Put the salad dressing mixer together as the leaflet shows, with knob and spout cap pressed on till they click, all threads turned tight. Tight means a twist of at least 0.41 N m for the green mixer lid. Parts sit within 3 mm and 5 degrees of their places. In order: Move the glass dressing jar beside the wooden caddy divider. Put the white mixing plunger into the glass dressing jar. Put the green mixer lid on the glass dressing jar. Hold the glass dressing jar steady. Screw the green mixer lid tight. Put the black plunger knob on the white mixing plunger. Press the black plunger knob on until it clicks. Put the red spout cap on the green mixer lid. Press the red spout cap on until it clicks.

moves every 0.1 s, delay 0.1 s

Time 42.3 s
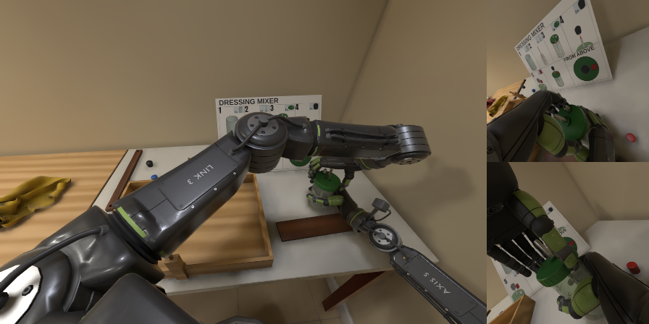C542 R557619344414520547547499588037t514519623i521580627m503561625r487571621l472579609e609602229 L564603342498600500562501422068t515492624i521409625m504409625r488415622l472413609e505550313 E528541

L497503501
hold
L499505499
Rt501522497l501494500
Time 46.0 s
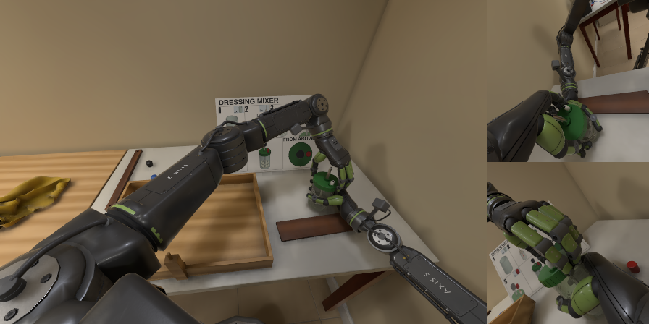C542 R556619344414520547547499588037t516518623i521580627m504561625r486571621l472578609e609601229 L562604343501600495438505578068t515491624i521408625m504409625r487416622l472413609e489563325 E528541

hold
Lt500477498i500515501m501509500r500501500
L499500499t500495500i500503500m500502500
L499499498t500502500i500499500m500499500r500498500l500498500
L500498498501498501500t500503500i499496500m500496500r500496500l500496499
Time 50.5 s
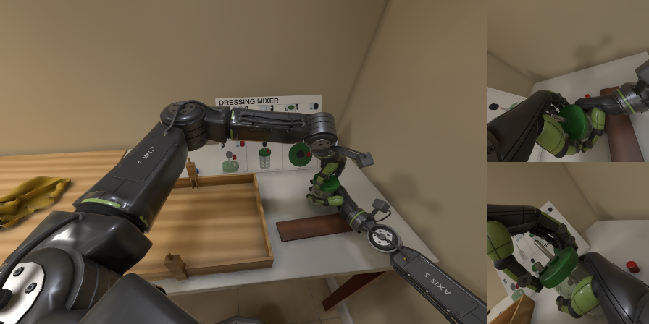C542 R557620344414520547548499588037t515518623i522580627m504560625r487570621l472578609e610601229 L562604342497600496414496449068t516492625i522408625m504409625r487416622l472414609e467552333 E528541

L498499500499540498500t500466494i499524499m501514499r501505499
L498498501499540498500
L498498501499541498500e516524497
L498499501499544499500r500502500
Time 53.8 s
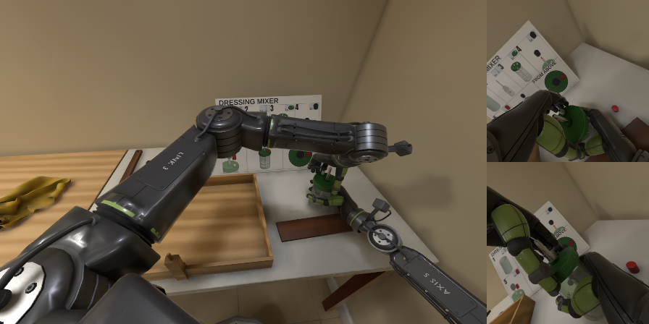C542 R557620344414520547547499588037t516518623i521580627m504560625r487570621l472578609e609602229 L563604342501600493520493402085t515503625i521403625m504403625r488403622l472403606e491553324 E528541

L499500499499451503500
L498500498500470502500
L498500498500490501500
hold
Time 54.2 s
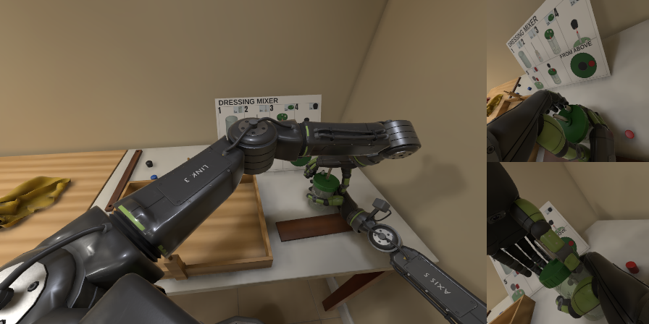C542 R557619344414520547547499588037t516518623i521580627m504560625r487570621l472578609e609602229 L563604342501600494562494422085t515503625i521403625m504403625r488403622l472403606e502554316 E528541

hold
Rt497524495i501498500m501482490 Lt500495500i500506500m500506500r500505500l500505502
Lt500489500i500512500m500512500r500511500l500511503
Lt500489500i500512500m500512500r500511500
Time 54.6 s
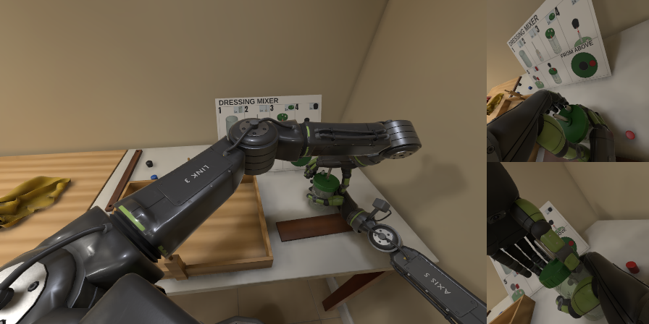C542 R557620344414520547547499588037t515519623i522580627m504560625r487570621l472578609e609602229 L563604342501600494562494422075t515498625i521408625m504409625r488407622l472408608e502554316 E528541

Lt500489500i500499500r500511500l500508501
Lt500495500i500503500m500501499r500504500l500501500
Lt501481499i500511500m500504499
Rt498522496m500482491 Lt502469497i500520500m500509499
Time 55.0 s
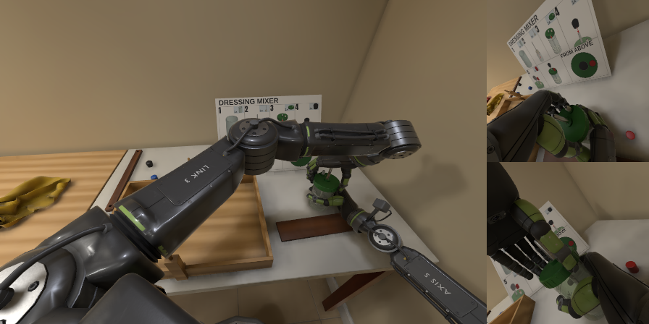C542 R557620344414520547548499588036t515519623i522580626m505560625r487570621l472578609e609602229 L563604342501600494562494422071t515495624i521409625m504410625r488417622l472415609e502554316 E528541

Lt502466495i500521499m500511499
L499498500500504500500t502465495i499523499m500513499r500502500l500502500
Ri500497500m504481490r500499500 L499499500500522499500
L498499499500542497500e464493525
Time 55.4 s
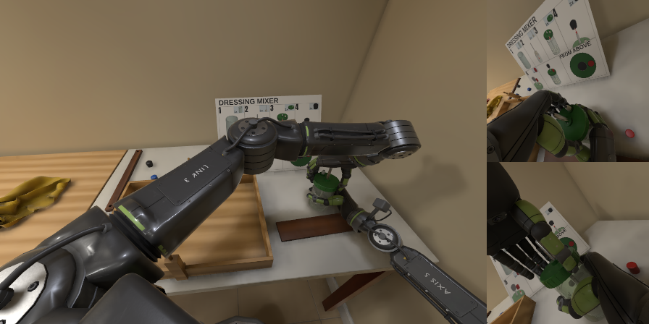C542 R557619344414520547548499588037t514519623i522581626m501560625r486570621l471577609e609602229 L563604342501600493557494418068t516493625i521409625m503410625r488417622l472415609e502554316 E528541

L497499499500552496500t501466494
L497499499500552497500
L497498498500553497500e454500520
L497499498500553496500
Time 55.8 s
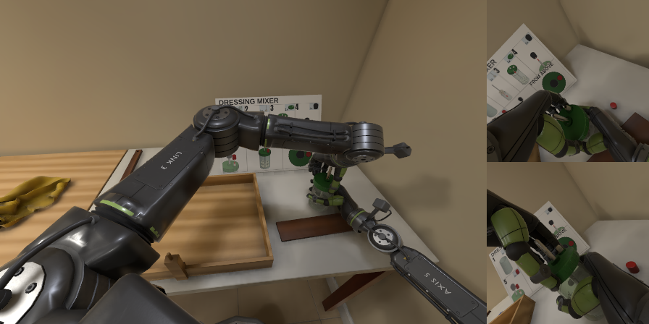C542 R557619344414520547548499588037t515519623i522580626m503560625r487570621l472578609e610601229 L563604342499600493484493402068t516493625i520409625m503411626r488418622l472416609e485552327 E528541

L497499499500553496500i500524498m501514498r500505499
L497499499500551497500e468506508
L498499499500547497500
L498499499499543497500t499467494r500502500e485509503
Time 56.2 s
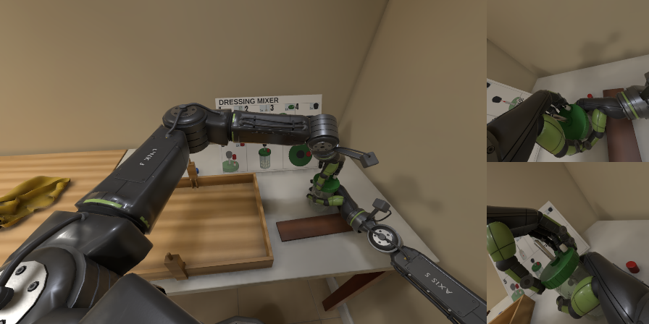C542 R557619344414520547548499588037t515518623i522580626m503560625r487570621l473578609e610600229 L562604342498600495419496442068t516492625i520409625m503410626r487419621l472416609e468554333 E528541

L498499500499542498500
L498499500499542498500
L497499500499541498500
L497499501499543499500e524521494
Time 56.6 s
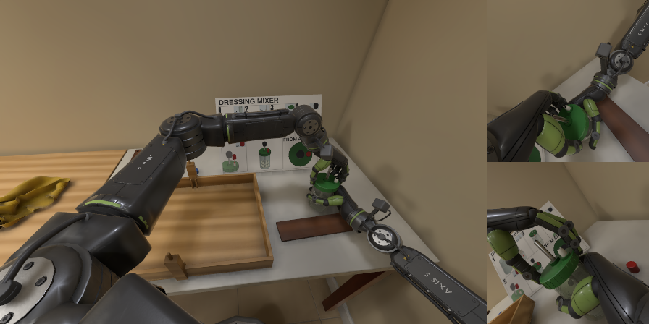C542 R557619344414520547548499588037t515518623i522579626m503560625r487570621l473577609e610600229 L562604342499600496400499501068t515492625i520409625m503410626r487418622l472416609e464560333 E528541

L498499501500546499500
L498500500499544499500t499467494m502515498r501504500
L497500500499540500500
L497500500500533500500
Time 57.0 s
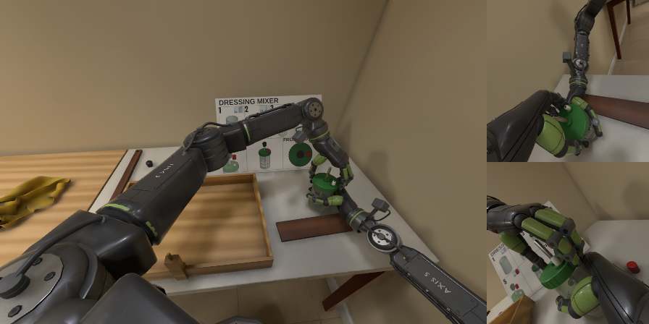C542 R557620344414520547548499588037t516518623i522579626m503560625r487570621l473577609e610600230 L562605343501600497426503567068t517492625i520409625m503410625r487419622l472416609e482566328 E528541

L497500499500519500500t496467494i501525499r500501500
Lm502514498r500499500
R498499500500500500500 L498499500500499500500
L499499500t493467494
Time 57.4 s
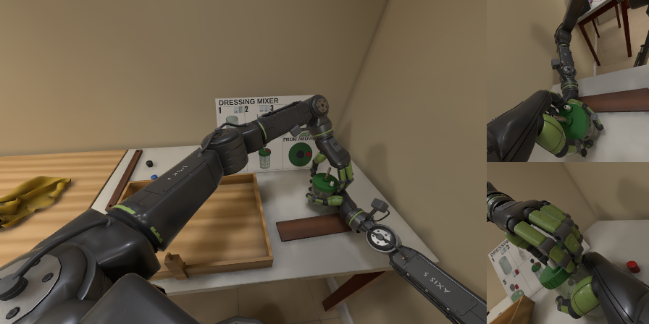C542 R557620345415520548549499587037t516518623i522579626m503560624r487570621l473577609e610600230 L563605343502600497437503577068t518492625i520409625m503410625r487419622l472416609e488564326 E528541

Rt496524496i499499500m502482491r501500500l499495500 Lt493467494r501503500
hold
Rt496523496i499498500m500483492
Rt496522496i499497500m496487494r500499500l500495500
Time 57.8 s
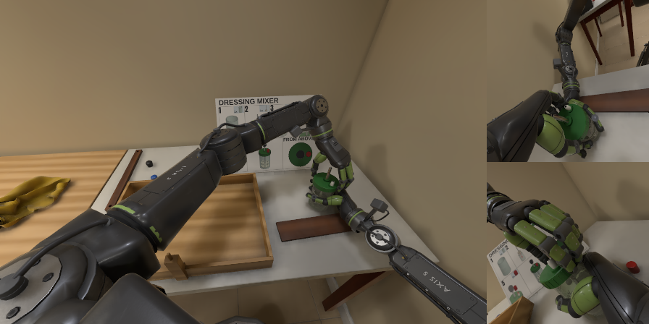C542 R557620345415520548549499587036t516518623i522580626m508559624r487570621l473577609e611599230 L563605343502600497435504576068t516492625i521409625m504410625r488419622l472416609e487565326 E528541

L497499499500504500500
R498499497m500484492 L497499498500506500500r500501499
Rt498522496m500484492r500501500 L498499498500507501500
L498499498500507501500
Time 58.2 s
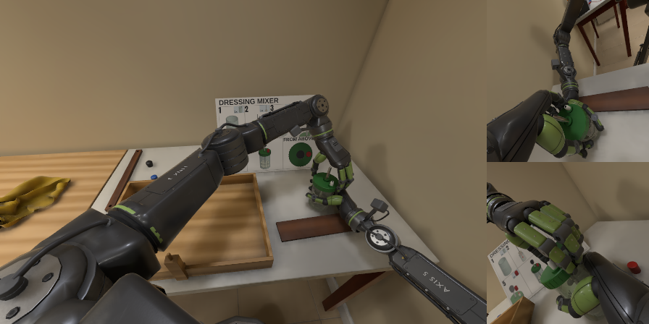C542 R557620345415520548549498587036t515519623i521580626m506559624r487569621l472577609e611599230 L563605343503600497439504579068t516492625i521409625m504410625r488419622l472416609e488564325 E528541

hold
Rr500499500
hold
Lt493466494r501502500
R499499499500500500500t497522496r500501500
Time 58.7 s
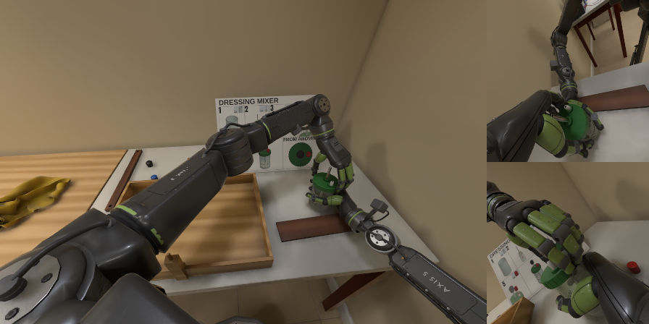C542 R557619345415520549549498587036t515519623i521580626m505559624r487569621l472577609e611599230 L563605343502600497442504581068t516493625i521409625m504410625r488419621l472416609e491564324 E528541

hold
hold
Rm500485493r500499500l501495500
Rt497519497m500487494l501496500 Lt496471496i500521499m502512499r500502500
Rt499508499i500499500m500495498r500499500l500498500 Lt497488500i500509501m501505500r500501500
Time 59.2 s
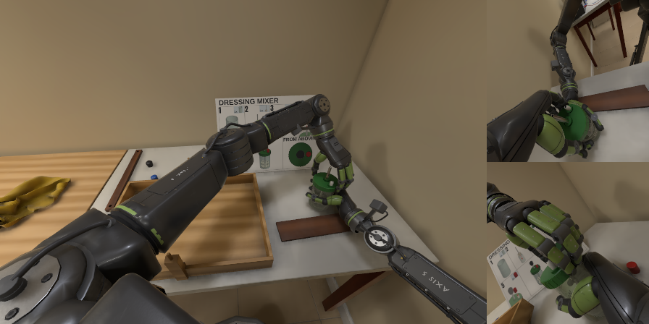C542 R557620345416519550551497586036t515518623i521580626m505558624r487569621l472576609e611598231 L563605343502600497442504581068t515493625i521409625m504410625r488419621l472416609e491564324 E528541

Rt500499500i500501500m500501500r500502500l500501500 L497498499t500501500i500499500m500499500r500499500l500499500
Rt500498500i500503500m500503500r500504500l500503500 Lt500503500i500497500m500497500r500497500l500497500
Rt499497500i500505500m500504500r500506500l500504500 L498497498t499504500i500496500m500496500r500495500
R498498497499498500500t499487500i500514499m500521500r500515501l499514500 L498489498t499514499i500493501m500489500r500484500l501489497
R498497497499498500500t499472499i500524498m500541500r500522502l500523495 L498479498t499511499i500493500m501488499
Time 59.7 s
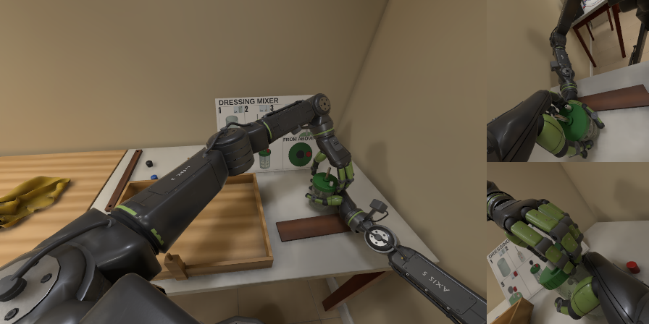C542 R557620345415520549550498587045t516514624i521584626m505563624r487574621l472580609e611599230 L563604343502600497443503582077t515497625i520404625m503406626r487415621l472413609e491562323 E528541

R498496497t499474498i500520498m500534501r500521500 L497466498500495500500t500507500i501495500m501492500r500489500
Rt500488499i500508499m499522500r500516499l501509496 L495456499500489500500i500502500m500501500l500497499
R498497499t500501501i500498501m499506500r500509499 L482460504500484500500t500499500i501499499m500505500l500498499
L467473508499482500500i500502500l499498499e449497520
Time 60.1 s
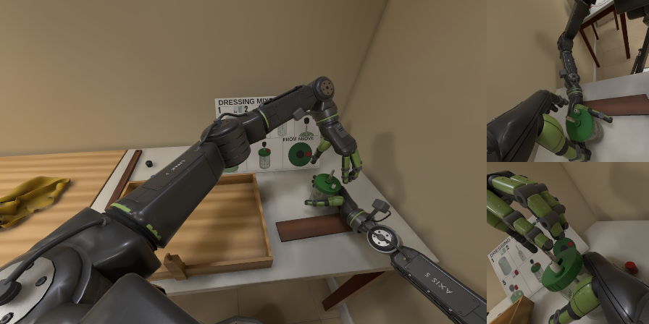C542 R557619344414520548548499587096t515489623i521605624m504600625r487598622l472601604e610599229 L561588343502600498434503575093t515507625i521400626m504398625r487401622l473403606e483557328 E528541

R498498499 L455486512499482500500e440502519
R499497499i500498501 L449494513500482501500l500499500e438506514
R505494496 L447498514500482501500i500501500e439506509
R512489492 L446499514499483500500
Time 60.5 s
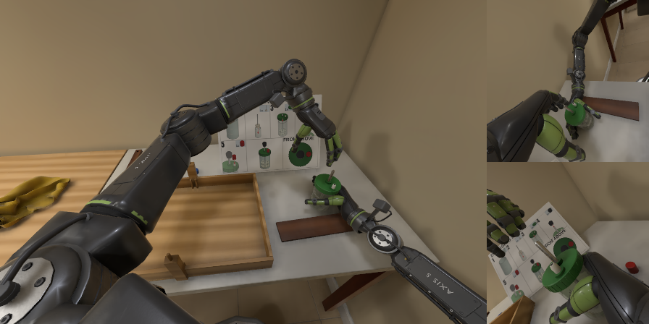C542 R557619344414520548548499588095t515492624i521603625m504601625r487601622l472601604e611599229 L545583348502600498418503557089t515505624i521401626m504401625r487401622l472401605e462558333 E528541

R523484487i501500500 L446499513499484500500
R532481485 L448499513500484501500
R531486488498498496500i500501499 L448499514500483501500l500499500
R523492493497497490500 L447499514500483501500e452499487
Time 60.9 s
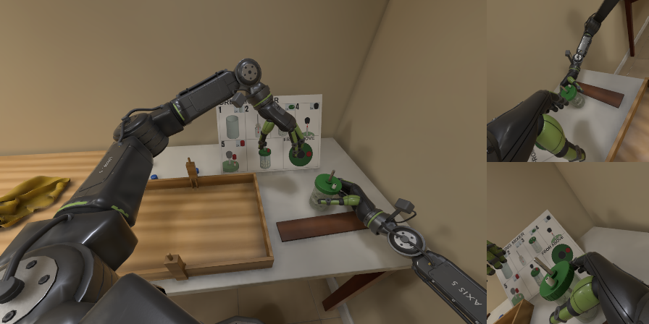C542 R567613339415520548549499587093t515492624i521600626m504601625r487601622l472601604e614600221 L522583355503600498406503534089t515505624i521402626m504401625r487401622l472402605e437560333 E528541

R515495498496497486500 L447499515500483500500e454499484
R509498500494496484500 L447499514500483500500e457498482
R507499500494496483500 L447500514500483501500
R507499500494496483500 L447499514500484501500
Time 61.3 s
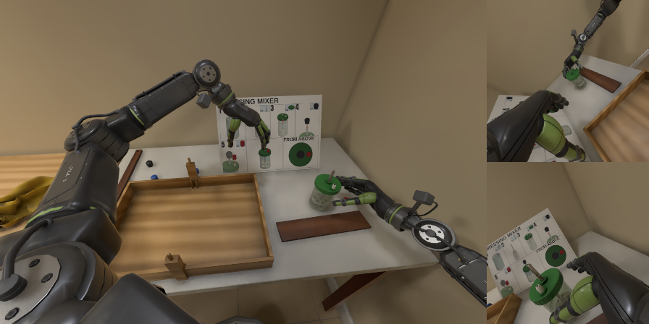C542 R575612338419543540542496591092t515492624i521597627m504601625r487601622l472601604e620587222 L495583362503600499400503504089t515505624i521402626m504401625r487401622l473402606e412560323 E528541

R507498501494496483500 L448499514500484501500
R506499501494496483500e503478512 L449500514500483501500
R505500501494496482500 L448503514500483501500
R506501502495496482500 L449507513500483501500
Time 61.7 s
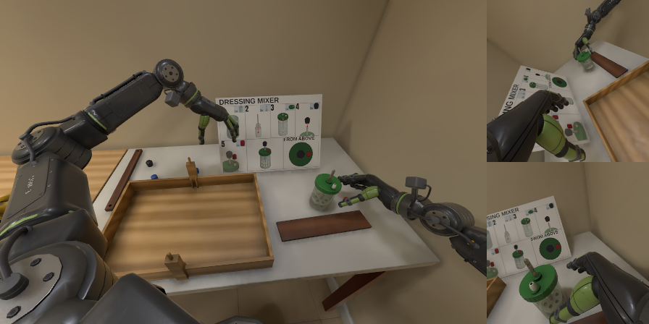C542 R578613338429563532536494593092t515492624i521597627m504601625r487601622l472601604e621581226 L475584368502600499402502482089t515505624i521402626m504401625r487401622l473402606e401559316 E528541

R506502502495495483500 L450512513500482501500
R505502502494495483500 L451516513500483500500
R505502502494496483500 L452520513500483500500
R505503502494496483500 L453523512500483501500
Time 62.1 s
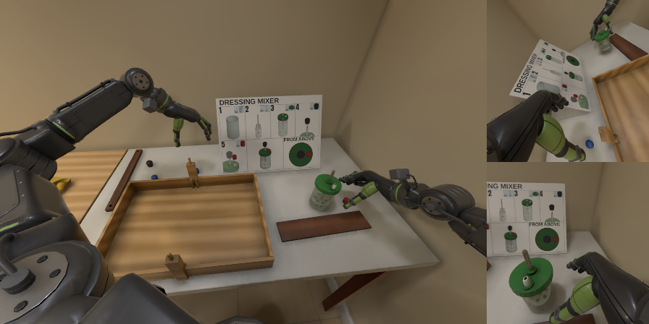C542 R581615339446582521528494596092t515492624i521597627m504601625r487601622l472601604e621575231 L453589375502600499410502457089t515505624i521402626m504401625r487401622l473402606e391559305 E528541

R506503503494496483500 L454523512500483501500
R505504503494496483500 L454523512501483501500
R505504502495496483500 L454523512501483501500
R505504502495496483500 L454523511500483501500
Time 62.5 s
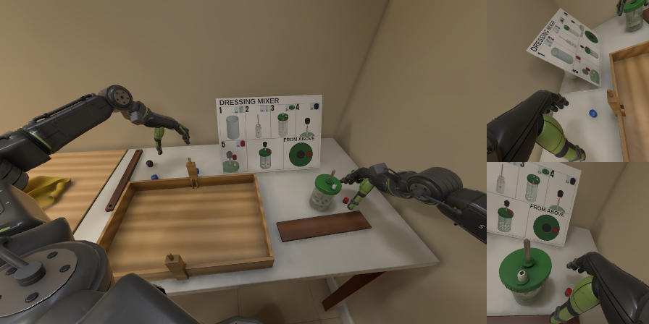C542 R584618340472596508520497598092t515492624i521597627m504601625r487601622l472601604e618569240 L429602381502600500426501432089t515505624i521402626m504401625r487401622l473402606e384558296 E528541

R505504503495496484500 L454523511500483500500
R504504503495496486500 L454523512501484500500
R503503501496497489500 L457522511501485501500
R502502500498498492500 L461520510500485501500
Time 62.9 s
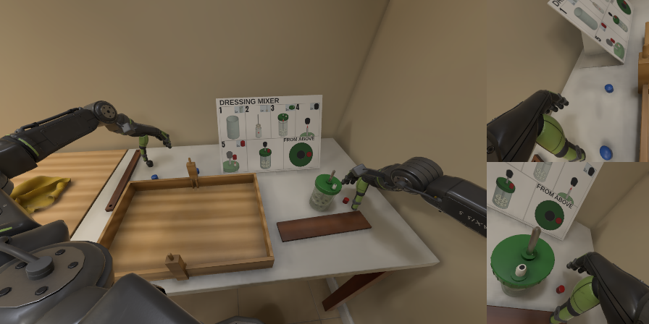C542 R587620341492600501514500599092t515492624i521597627m504601625r487601622l472601604e616566245 L411611387502600500443501418089t515505624i521402626m504401625r487401622l473402606e383557294 E528541

R502500499499499496500 L471514507500489501500
R501499499 L481509504500493501500
L490504502500496501500
hold
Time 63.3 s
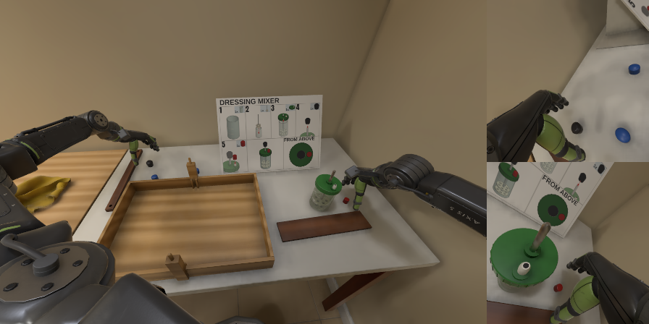C542 R588621341499600498512502599092t515492624i521597627m504601625r487601622l472601604e615565247 L397619390501600500459500409089t515505624i521402626m504401625r487401622l473402606e384558295 E528541

L500498499501500500500
hold
hold
hold
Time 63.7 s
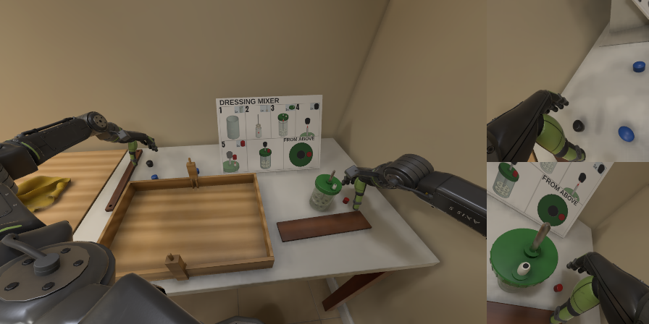C542 R588621341499600498512502599092t515492624i521597627m504601625r487601622l472601604e615565247 L397619391501600501459501409089t515505624i521402626m504401625r487401622l473402606e384558295 E528541

hold
L502498498
R501500498
hold
L501498499
hold
